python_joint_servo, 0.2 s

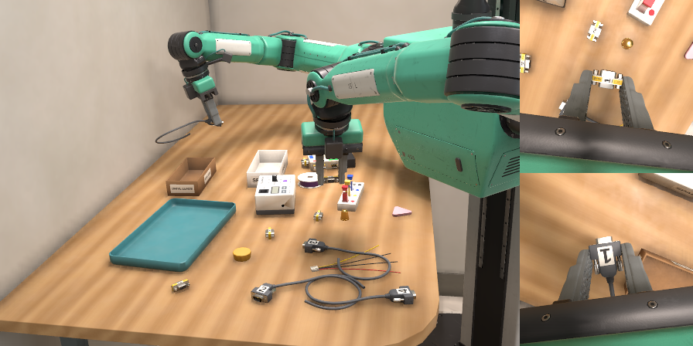R joints 85 89 -73 106 100 -116 -154, 396 -557 130, -27 4 -96, 12 99 0, 32. L joints 114 22 -102 122 114 -61 -25, 378 -35 117, -13 -26 -96, -88 47 0, 30. Torso joints 472. Base. Camera 1000 885 557, -42 -83 -36, -88 47 -7
right.servo_j([1.486, 1.554, -1.271, 1.846, 1.752, -2.020, -2.681])
right.gripper.move(0.032)
left.servo_j([1.986, 0.382, -1.786, 2.128, 1.996, -1.059, -0.443])
left.gripper.move(0.030)
torso.move(0.472)
base.move(0.000, 0.000, 0.000)

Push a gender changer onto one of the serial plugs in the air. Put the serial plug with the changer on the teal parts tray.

right.servo_j([1.497, 1.555, -1.262, 1.851, 1.753, -2.027, -2.679])
right.gripper.move(0.022)
left.servo_j([1.992, 0.377, -1.781, 2.114, 2.002, -1.062, -0.436])
left.gripper.move(0.020)
